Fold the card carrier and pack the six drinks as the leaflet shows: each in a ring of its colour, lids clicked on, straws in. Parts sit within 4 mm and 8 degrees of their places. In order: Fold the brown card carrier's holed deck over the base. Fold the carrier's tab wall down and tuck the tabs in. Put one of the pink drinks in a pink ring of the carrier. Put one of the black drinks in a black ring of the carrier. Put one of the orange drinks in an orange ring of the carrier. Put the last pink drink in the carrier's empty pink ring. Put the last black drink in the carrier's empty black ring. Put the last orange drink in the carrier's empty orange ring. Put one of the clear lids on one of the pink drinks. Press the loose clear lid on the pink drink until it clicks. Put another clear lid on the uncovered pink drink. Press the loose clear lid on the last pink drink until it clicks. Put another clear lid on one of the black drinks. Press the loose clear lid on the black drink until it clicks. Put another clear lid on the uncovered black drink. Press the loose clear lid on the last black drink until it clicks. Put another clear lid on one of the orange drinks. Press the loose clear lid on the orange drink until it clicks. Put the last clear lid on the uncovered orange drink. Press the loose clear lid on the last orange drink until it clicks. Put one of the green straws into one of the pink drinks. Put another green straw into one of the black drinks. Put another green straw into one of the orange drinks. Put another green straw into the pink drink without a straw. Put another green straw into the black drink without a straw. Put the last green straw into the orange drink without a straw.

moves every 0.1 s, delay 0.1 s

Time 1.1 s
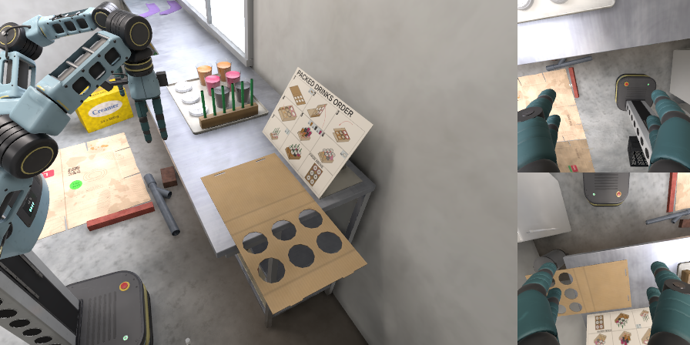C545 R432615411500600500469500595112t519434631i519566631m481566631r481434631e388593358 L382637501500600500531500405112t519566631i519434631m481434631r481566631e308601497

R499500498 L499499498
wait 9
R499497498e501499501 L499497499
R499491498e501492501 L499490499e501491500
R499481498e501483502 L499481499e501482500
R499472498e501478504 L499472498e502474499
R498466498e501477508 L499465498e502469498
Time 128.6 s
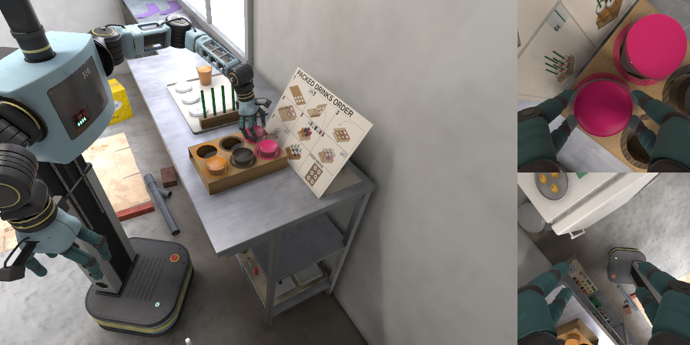C545 R415628320500600500400500505084t518450632i519550631m481550631r481450631e348607305 L496680489522597490460500408066t518540631i519458631m481458631r481540631e425606540

L499500501500499500500t500511500i500490500m500490500r500511500
L499498501t500516500i500486500m500486500r500516500
L499489501t500511500i500490500m500490500r500512500
L499479501
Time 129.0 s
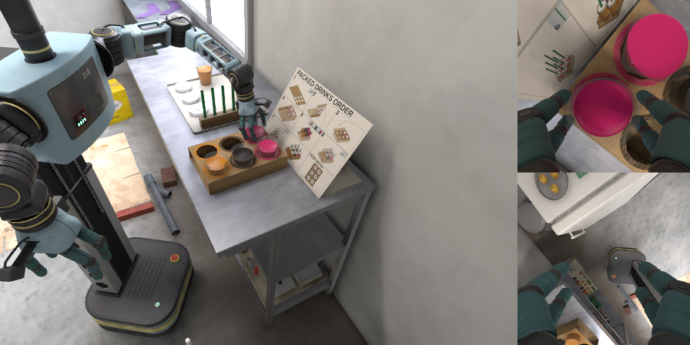C545 R415628320500600500400500505084t518450632i519550631m481550631r481450631e348607305 L496679489522597491461500408089t518553631i519448631m481448631r481551632e425606540

L499463502
L498450504
L497441512501500501500
L495440524501500502500
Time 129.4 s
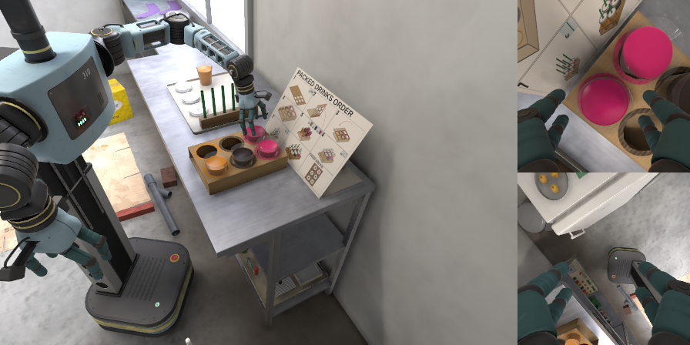C545 R415628320500600501400500505084t518450632i519550631m481550631r481450631e348607305 L496668490522597491462500408094t518555631i519445631m481445631r481555631e423602542

L492449539501500503500
L490461553501500504500
L488475563502500505500
L488486569502500506500
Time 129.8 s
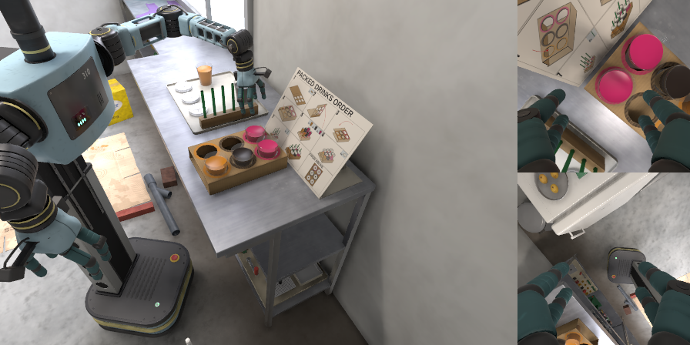C545 R415628320500600501400500505084t518450632i519550631m481550631r481450631e348607305 L494653502520598492462500408094t518555631i519445631m481445631r481555631e416600547

L487494571503500506500
L487498572503500506500
L487500571503500506500
L487500572503500506500
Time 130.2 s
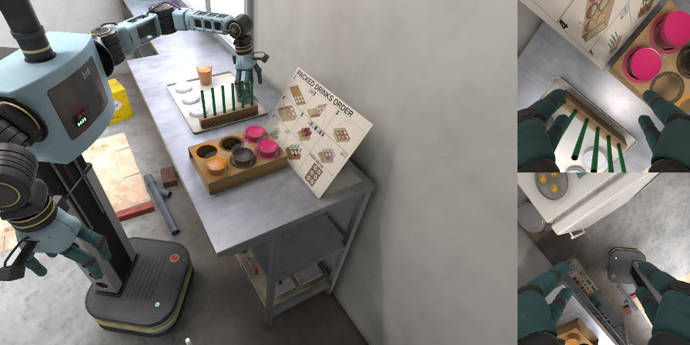C545 R415628320500600501400500505084t518450632i519550631m481550631r481450631e348607305 L490650524514599494461500408094t518555631i519445631m481445631r481555631e409600551

L487500572503500505500
L487500572503500505500
L487500571503500505500
L487501571503500505500e500497499
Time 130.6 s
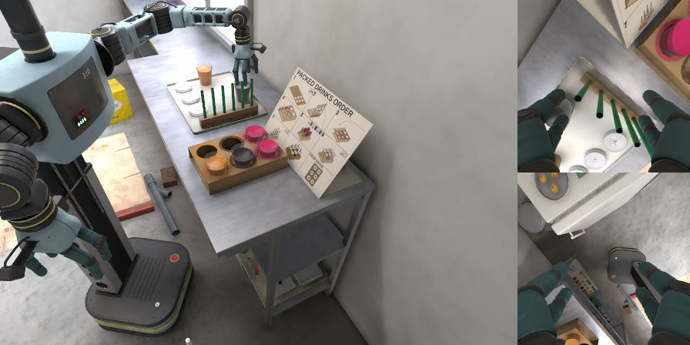C545 R415628320500600501400500505084t518450632i519550631m481550631r481450631e348607305 L487650546508600496461500408094t518555631i519445631m481445631r481555631e406600553

L487506570503500505500e505498498
L487513567503500505500e509499496
L489527555503500504500e511503495
L492538542503500503500
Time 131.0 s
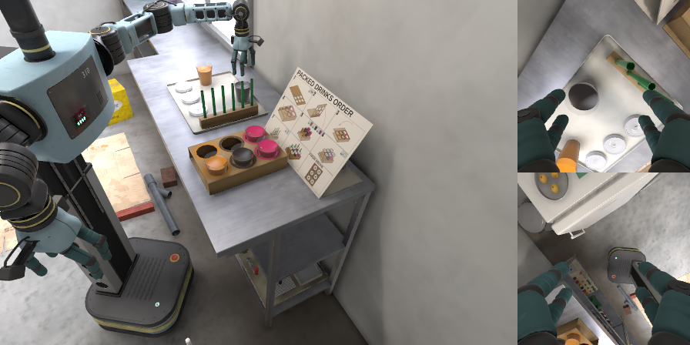C545 R415628320500600501400500505084t518450632i519550631m481550631r481450631e348606305 L483653568502600498461499408094t518555631i519445631m481445631r481555631e407600552

L495540526502500502500
L497534514
L498522505
hold
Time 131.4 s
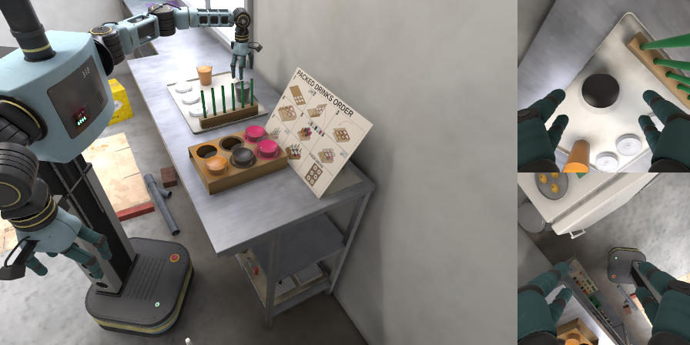C545 R415628320500600500400500505084t518450632i519550631m481550631r481450631e348606305 L482665576500600499461499408094t518555631i519445631m481445631r481555631e410602551

hold
L499501500
hold
hold
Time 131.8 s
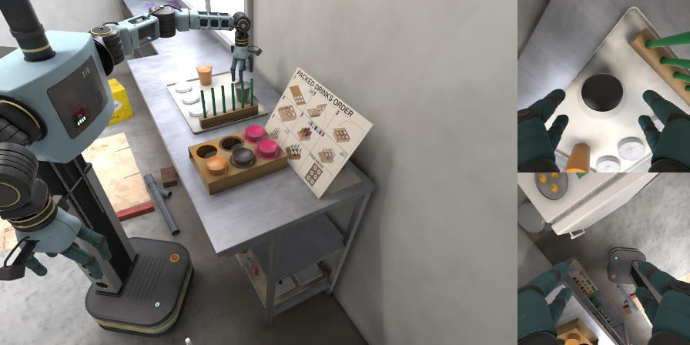C545 R415628320500600500400500505084t518450632i519550631m481550631r481450631e348606305 L481667577500600500461500408094t518555631i519445631m481445631r481555631e410602551

L499506501t500494500i500505500m500504500r500496500
L499514501
L499523501m500504500
L499530501t500494500i500505500m500504500r500496500
L499529501t500494500i500505500m500504500r500496500
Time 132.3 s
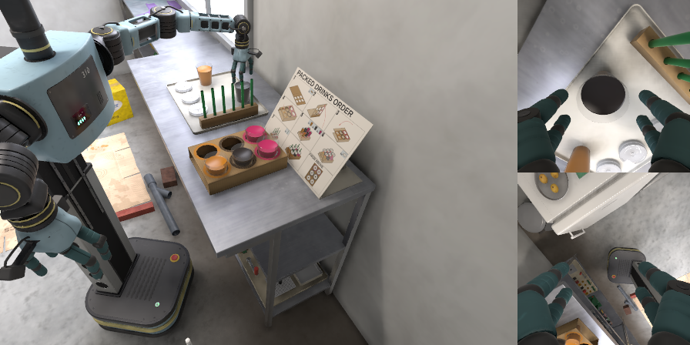C545 R415628320500600500400500505084t518450632i519550631m481550631r481450631e348606305 L482671577500600500461500408084t518550631i519450631m481449631r481552631e411604550

L499524500t500494500i500505500m500505500r500496500
L499515500t500495500i500505500m500505500r500496500
L499508499500501500500t500494500i500505500m500505500r500496500
Lt500495500i500505500m500505500r500496500
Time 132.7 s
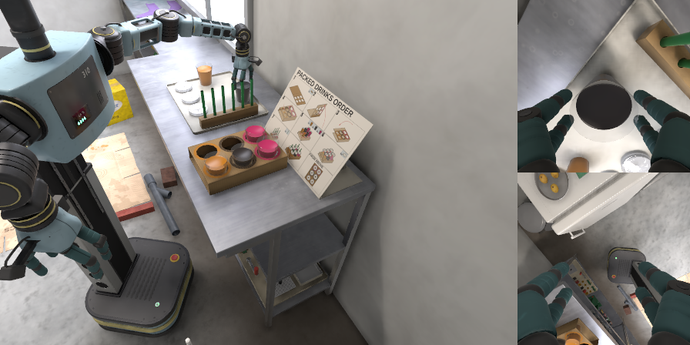C545 R415628320500600500400500505084t518450632i519550631m481550631r481450631e348606305 L482679577500600500461500408072t518543631i519455631m481454631r481547631e413606549

Lt500495500i500505500m500505500r500496500
L498499500500501500500t500495500i500505500m500505500r500496500
Lt500500501i500505500m500505500r500496500
Lt500501500i500505500m500499500r500496500
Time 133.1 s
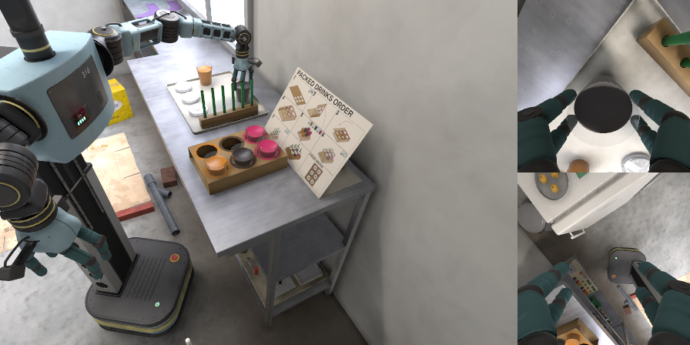C545 R415628320500600500400500505084t518450632i519550631m481550631r481450631e348606305 L482679577500600500460500408062t518538631i519460631m481458631r481543631e413606549

L499499500i500499500m500499500r500496500
Lt500499500i500502500m500502500r500499500
Lt500495500i500507500m500508500r500493500
Lt500491499i500513499m500514499r500488499
Li500513499r500487499
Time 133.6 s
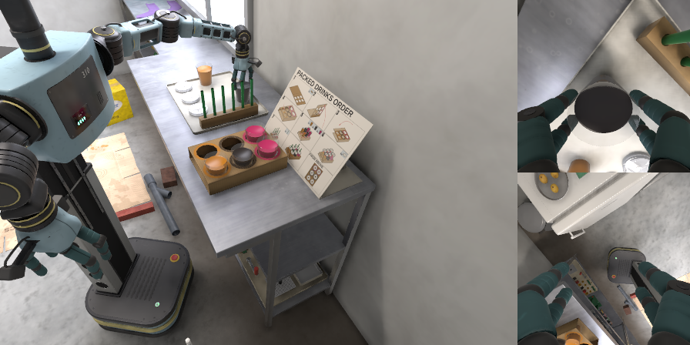C545 R415628320500600500400500505084t518450632i519550631m481550631r481450631e348606305 L482679577500600500460499408059t519537631i519462631m481460631r481540631e413606549

hold
hold
hold
L499499499
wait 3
L498489500
L498477500
L499459499
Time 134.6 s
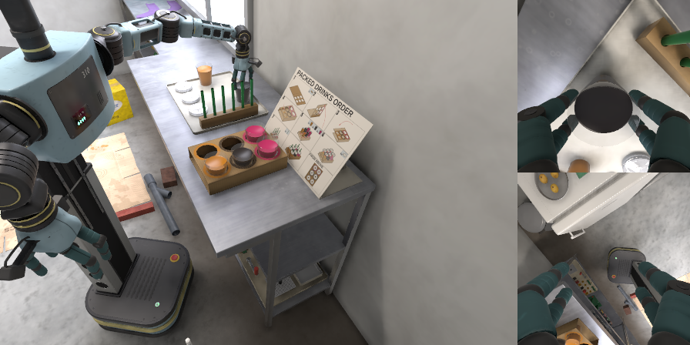C545 R415628320500600500400500505084t518450632i519550631m481550631r481450631e348606305 L482678577500600500460499408059t519537631i519462631m481460631r481540631e412605549

L499445498
L499434496
L498429492
L497428484
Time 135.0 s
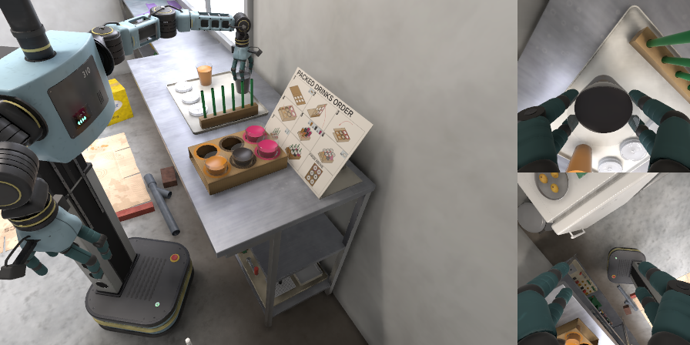C545 R415628320500600500400500505084t518450632i519550631m481550631r481450631e348606305 L482662577500600500460500409059t519537631i519462631m481460631r481540631e409601551

L496431475
L495438462501499500500
L495447451
L494458441500498500500
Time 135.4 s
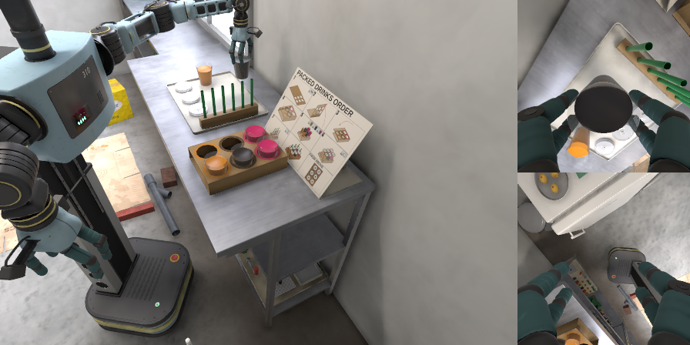C545 R415628320500600500400500505084t518450632i519550631m481550631r481450631e348606305 L481641569500600500460500408059t519537631i519462631m481460631r481540631e406598552

L494469433500498500500
L493481429499497501500
L493490426
L493495425499498501500e506496497
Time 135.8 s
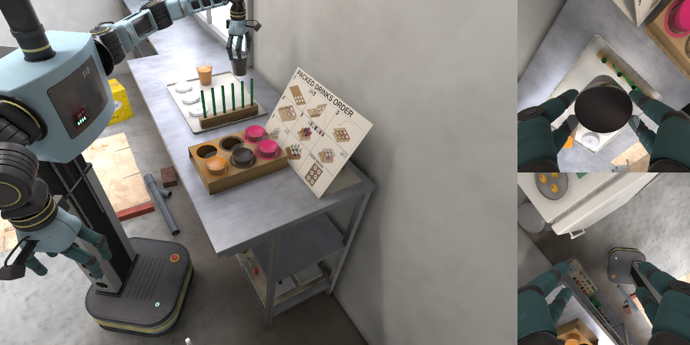C545 R415628320500600500400500505084t518450632i519550631m481550631r481450631e348606305 L480632549500600501462501407059t519537631i519462631m481460631r481540631e406597553

L493498424499498500500e509495495
L492499424499498500500e512494494
L492499424499497500500
L492499425
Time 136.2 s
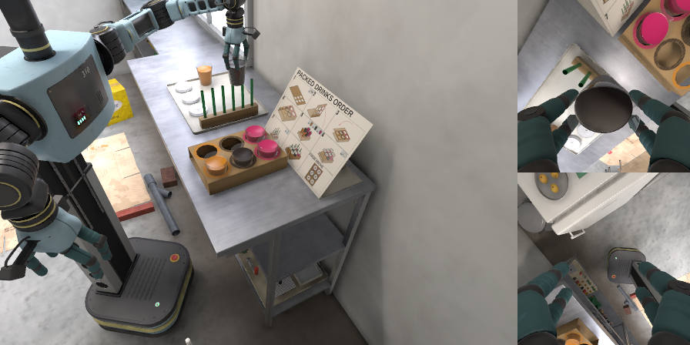C545 R415628320500600500400500505084t518450632i519550631m481550631r481450631e348606305 L478632526501600501465501406059t519537631i519462631m481460631r481540631e409596551

L492499424499498501500
L493500424499498501500
L493501424499498501500
L493506426499498500500
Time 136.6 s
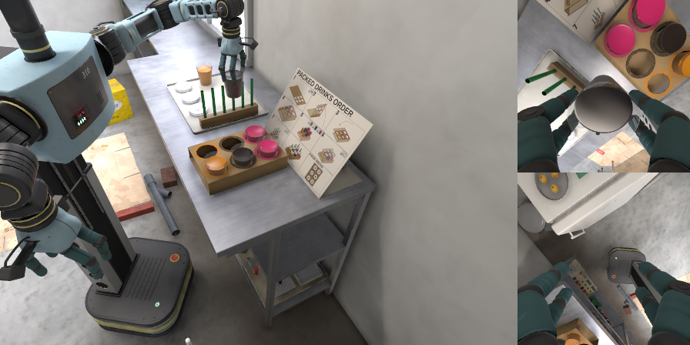C545 R415628320500600500400500505084t518450632i519550631m481550631r481450631e348606305 L476632503500600501467501406059t519537631i519462631m481460631r481540631e418594546

L493515430499498500500e531497476
L493532443499498500500e525501479
L494548459
L496559476
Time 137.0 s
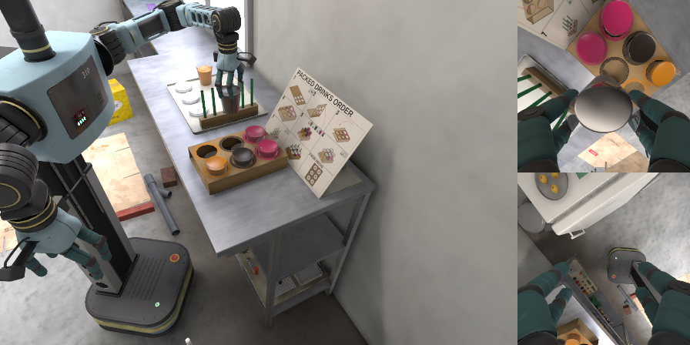C545 R415628320500600500400500505084t518450632i519550631m481550631r481450631e348606305 L475638482500600501469501405059t519537631i519462631m481460631r481540631e426594539

L497562489
L498554496
L498542499
L498525499
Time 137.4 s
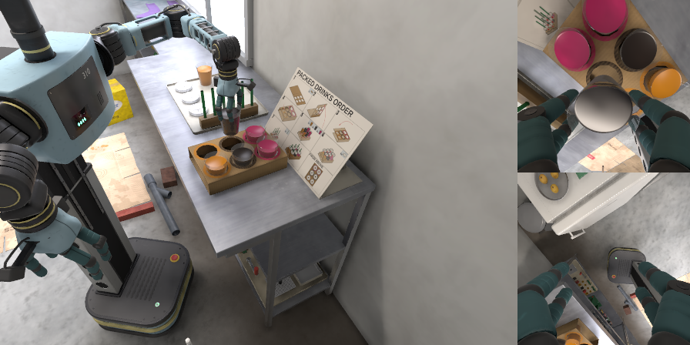C545 R415628320500600500400500505084t518450632i519550631m481550631r481450631e348606305 L474656478500600501470501405059t519537631i519462631m481460631r481540631e428599538

L498512500
L498504500
hold
hold
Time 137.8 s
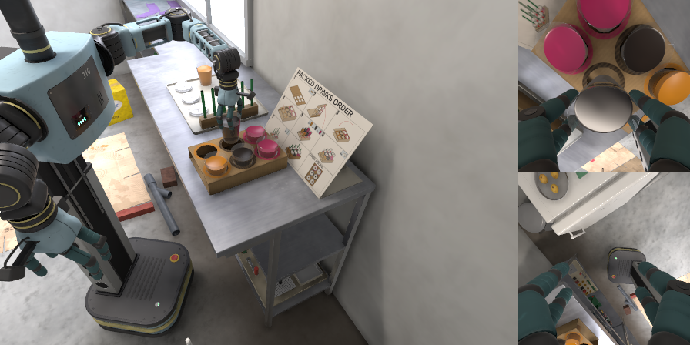C545 R415628320500600501400500505084t518450632i519550631m481550631r481450631e348606305 L474660478500600500469500405059t519537631i519462631m481460631r481540631e428600538

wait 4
L499499501
hold
hold
L499506501
L499514500
L499525500
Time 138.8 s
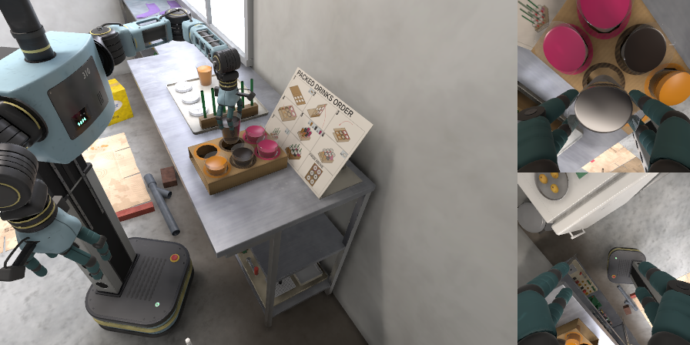C545 R415628320500600501400500505084t518450632i519550631m481550631r481450631e348606305 L474662478500600500469500405059t519537631i519462631m481460631r481540631e428601538

L499533500
L498537500
L498536500
L498529500
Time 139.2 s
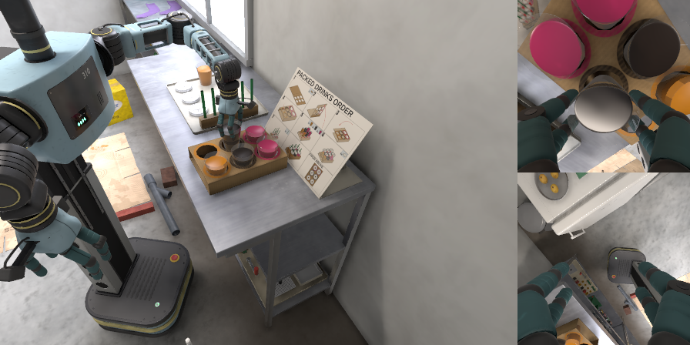C545 R415628320500600501400500505084t518450632i519550631m481550631r481450631e348606305 L474672478500600500470500405059t519537631i519462631m481460631r481540631e428605537

L498522501
L499513501
hold
hold
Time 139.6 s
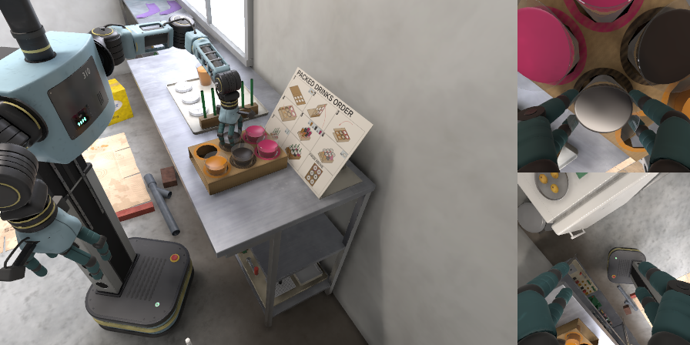C545 R415628320500600501400500505084t518450632i519550631m481550631r481450631e348606305 L474679478500600500469500405059t519537631i519462631m481460631r481540631e429607537

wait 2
Lt500495500i500509499m500509500r500491500
L499498501500499500500t500498500i500503500m500503500r500497500
L499489501t500501500i500499500m500499500r500501500
L499477501t500503500i500497500m500497500r500503500
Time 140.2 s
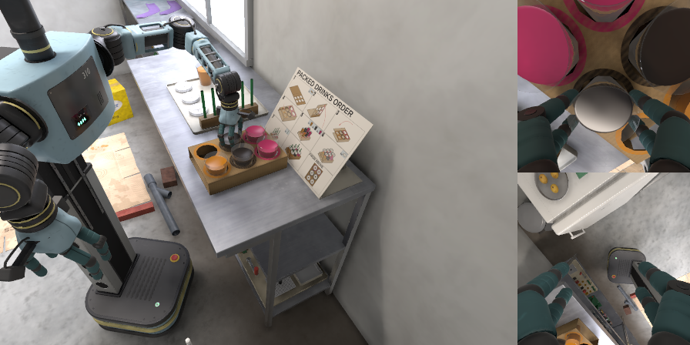C545 R415628320500600501400500505084t518450632i519550631m481550631r481450631e348606305 L474679478500600500470500405061t519538631i519461631m481459631r481541631e429607537

L498459502t500505500i500495500m500495500r500505500e496483506
L497445506t500518500i500482500m500483500r500517500
L493438517500499500500t500518499i500482499m500484499r500517499
L489439530500497499500t500511499i500488499m500491499r500509499
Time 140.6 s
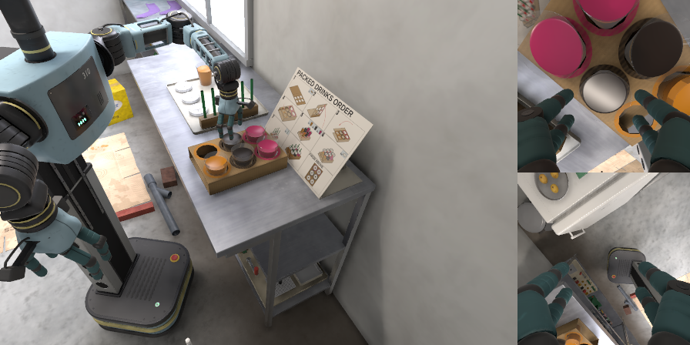C545 R415628320500600501400500505084t518450632i519550631m481550631r481450631e348607305 L474664479501600500471500404090t519553631i519448632m481446632r481554632e426601539

L485450545500496499500t500502499i500497499m500499499r500501499
L481463558500495499500t500498501m500502500
L478478567500494499500t500499501
L476489572500494499500
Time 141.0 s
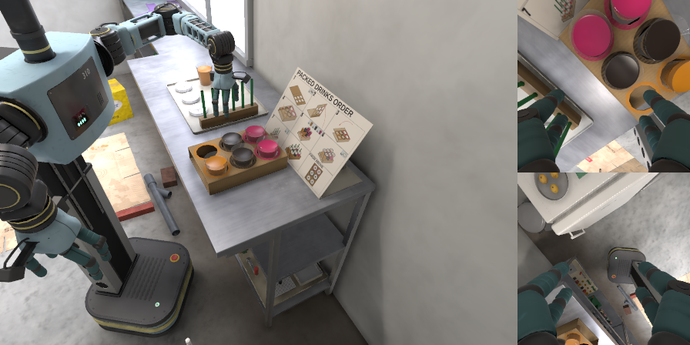C545 R415628320500600501400500505084t518450632i519550631m481550631r481450631e348607305 L469651495503600500475500403095t519555631i519445631m481444631r481555631e413599549

L476496573500494499500
L475499574500494499500
L475500574501494499500
L475500574501493498500
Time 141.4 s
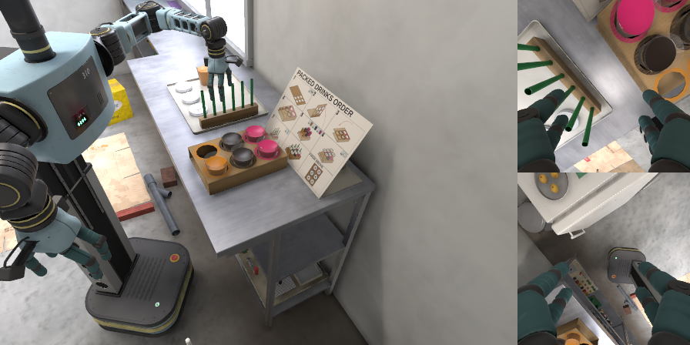C545 R415628320500600501400500505084t518450632i519550631m481550631r481450631e348607305 L462650518504600499482500402095t519555631i519445631m481445631r481555631e394601556

L475500574501493498500
Re499500500 L475500574501493498500e450506502
L475500574501494498500e456507499
L475500574500494498500
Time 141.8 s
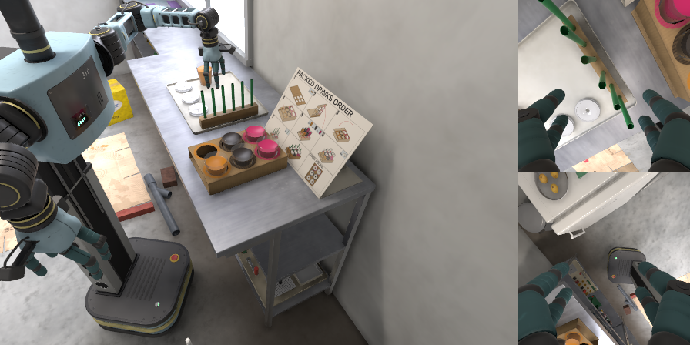C545 R415628320500600501400500505084t518450632i519550631m481550631r481450631e348606305 L455650541507600500489500401095t519555631i519445631m481445631r481555631e377602558

L475501574500494499500
L475500574500493498500
L475500574501493498500e477502496
L475500574501493498500e484502497
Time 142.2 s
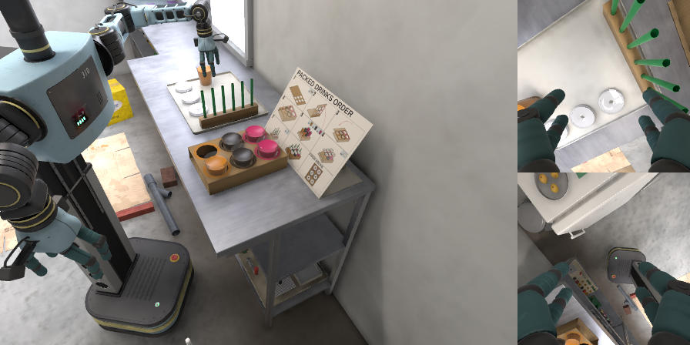C545 R415628320500600501400500505084t518450632i519550631m481550631r481450631e348606305 L448650563509600499495499400095t519555631i519445631m481445631r481555631e367603557

L475500574501494498500e491504498
L476500574501494498500
L476500574501493498500
L476501573501493498500
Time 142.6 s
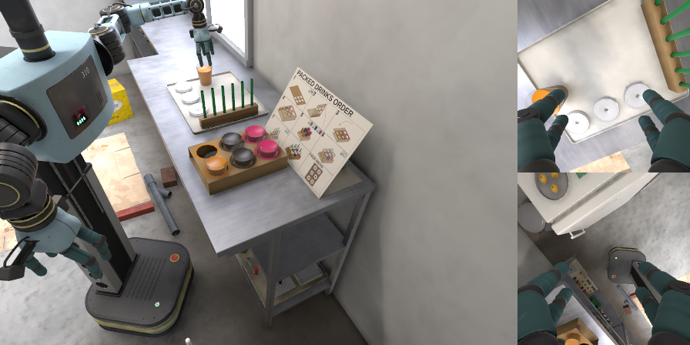C545 R415628320500600501400500505084t518450632i519550631m481550631r481450631e348606305 L441650587511599499502499400095t519555631i519445631m481445631r481555631e365604556

L476505572501493498500
L477511570501494498500e519499503
L480525559502495499500e522503504
L484538546502496499500
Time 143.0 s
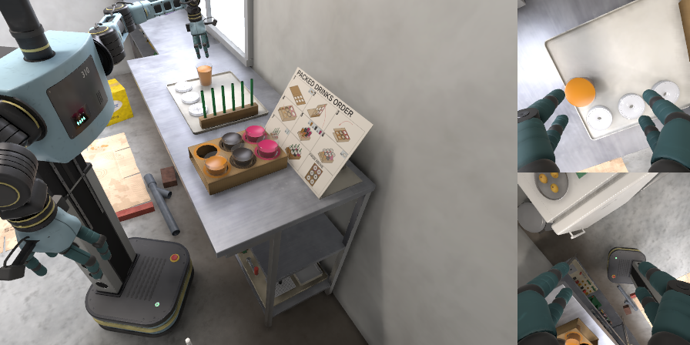C545 R415628320500600501400500505084t518450632i519550631m481550631r481450631e348606305 L434653608514599499509498400095t519555631i519445631m481445631r481555631e370604557

L490541530
L494536516
L497523507
hold
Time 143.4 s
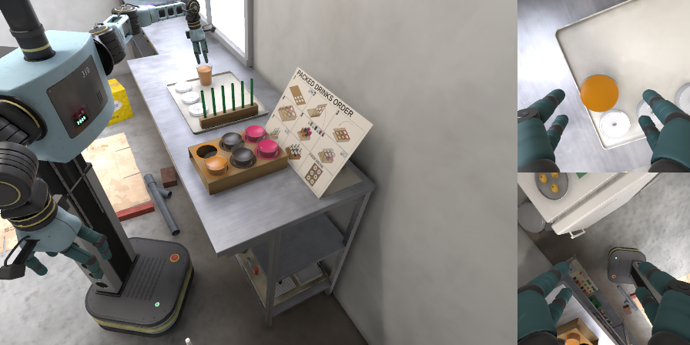C545 R415628320500600500400500505084t518450632i519550631m481550631r481450631e348606305 L432665616514599501511499401095t519555631i519445631m481445631r481555631e374605557

hold
L499501500
hold
hold
L500506501t500496500i500506500m500505500r500494500
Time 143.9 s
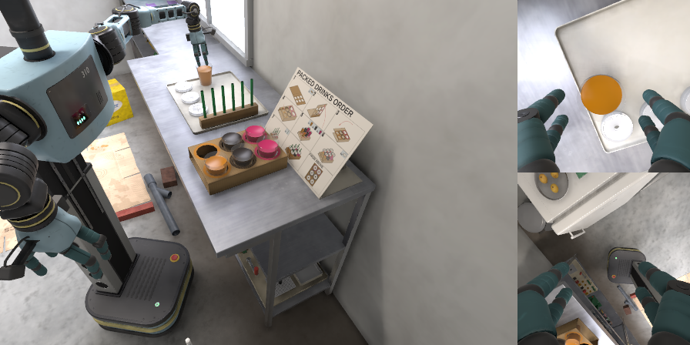C545 R415628320500600500400500505084t518450632i519550631m481550631r481450631e348606305 L432666616514599502511500401095t519555631i519445631m481445631r481555631e375605557

L501514503
L501524503t500496500m500505500r500494500
L500530502t500496500i500506500m500505500r500494500
L499530501t500496500i500506500m500506500r500494500
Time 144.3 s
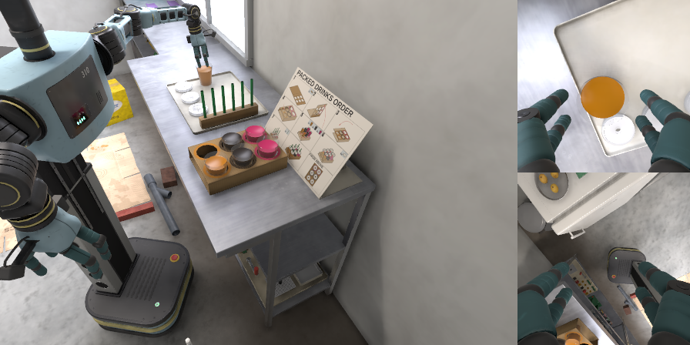C545 R415628320500600500400500505084t518450632i519550631m481550631r481450631e348606305 L432671617514599501511500401085t519551631i519450631m481449631r481549631e377605558

L499525500t500496500i500506500r500494500
L499516500t500496500i500506500m500505500r500494500
Lt500496500i500506500m500505500r500494500
L499503500500501500500t500496500i500505500m500505500r500494500
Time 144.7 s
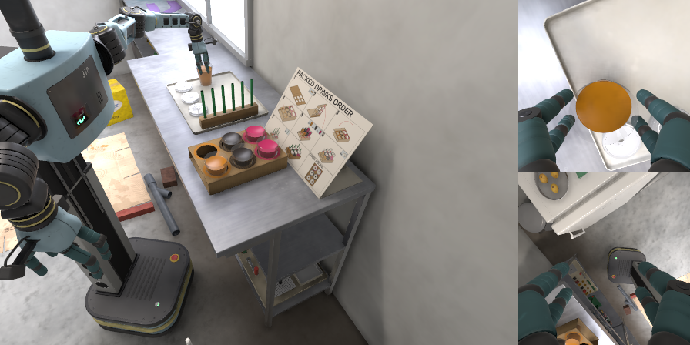C545 R415628320500600500400500505084t518450632i519550631m481550631r481450631e348606305 L432679617514599501511500401074t519546631i519457631m481455631r481543631e379606558

Lt500496500i500505500m500505500r500494500
Lt500496500i500501500m500505500r500500501
L500499499500501500500t500495500m500505500
Lt500495500m500501500
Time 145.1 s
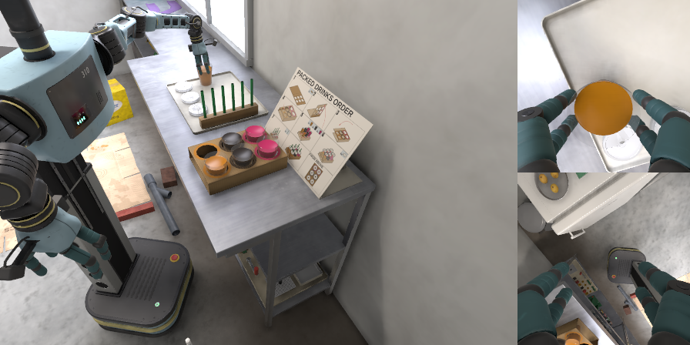C545 R415628320500600500400500505084t518450632i519550631m481550631r481450631e348606305 L432679617514599501510500401066t519542631i519459631m481459631r481541631e380606557

Lt500495500
L499499499t500498500i500506500m500506500r500495500
Lt500495499i500511499m500512499r500490499
Lt500493499i500514499m500515499r500487499
Lr500488499
hold
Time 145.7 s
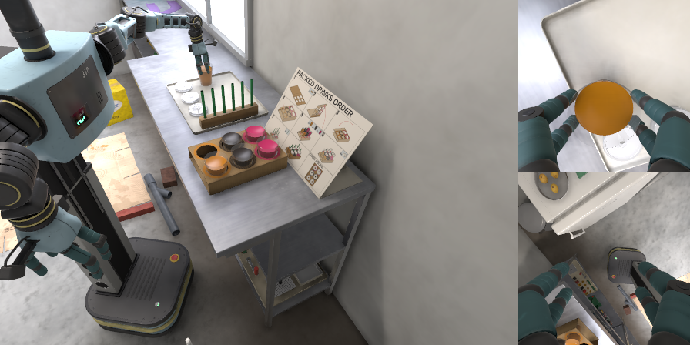C545 R415628320500600500400500505084t518450632i519550631m481550631r481450631e348606305 L432679617514599501510500400062t519539631i519462631m481461631r481540631e380606557

Li500511499m500512499
hold
L499499499
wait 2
L499489499
L499477498
L499460496e486498500
L499445493e484498500
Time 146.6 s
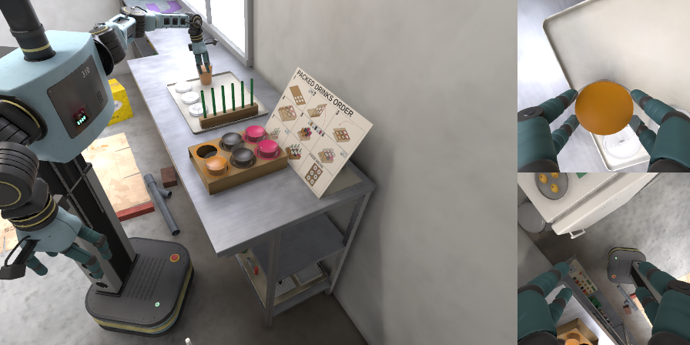C545 R415628320500600500400500505084t518450632i519550631m481550631r481450631e348606305 L432676617514599501510500400062t519539631i519462631m481461631r481540631e377605558

L500434488500501500500e483496499
L500430482
L502431473500502500500
L504435464500503500500
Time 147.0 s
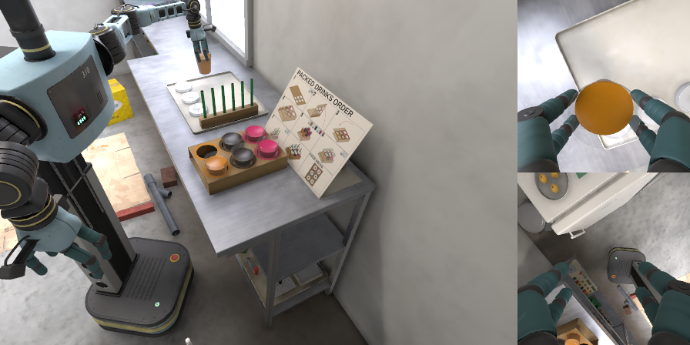C545 R415628320500600500400500505084t518450632i519550631m481550631r481450631e348606305 L433657613514599501509500400062t519539631i519462631m481461631r481540631e372604557

L505443454500504500500
L506451445500505500500
L507461437500505500500e481501496
L508470432500505500500e483503496
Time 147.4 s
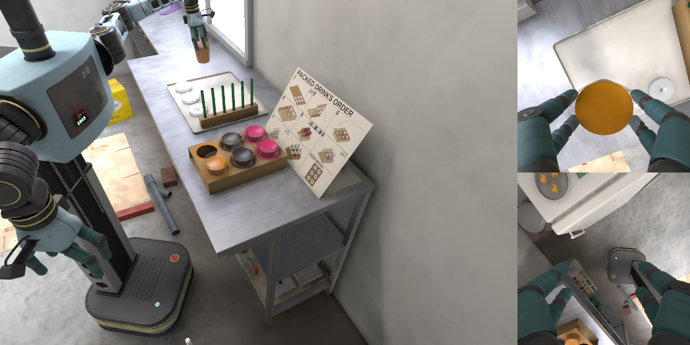C545 R415628320500600500400500505084t518450632i519550631m481550631r481450631e348606305 L435640599514599501505500400062t519539631i519462631m481461631r481540631e365603556

L508480428499506500500e488505497
L509487426499506501500e488500497
L509493425499506501500e489497497
L509497425499506501500
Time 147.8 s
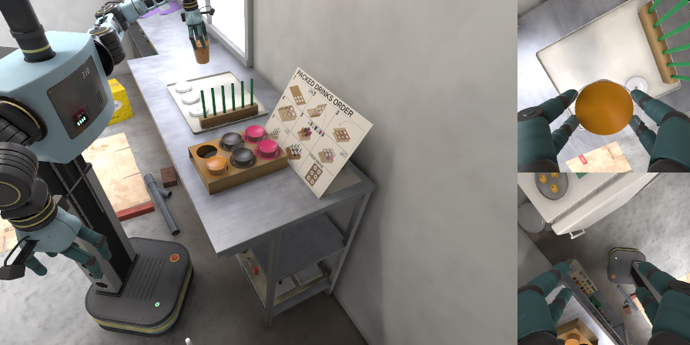C545 R415628320500600500400500505084t518450632i519550631m481550631r481450631e348606305 L438633578514599501499501400062t519539631i519462631m481461631r481540631e361603555

L509499424498506500500
L509500424498506500500
L509500424498506500500
L510500424498507500500e517500505
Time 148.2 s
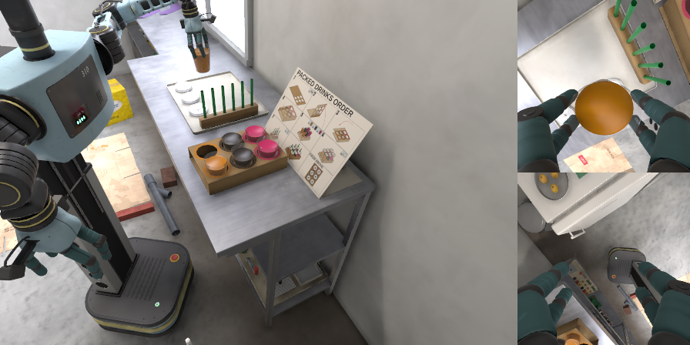C545 R415628320500600500400500505084t518450632i519550631m481550631r481450631e348606305 L441633555514599500493501400062t519539631i519462631m481461631r481540631e361602555

L509500425499507500500e523499506
L509499425499507500500e532499506
L509499425499506500500
L509499424498506500500
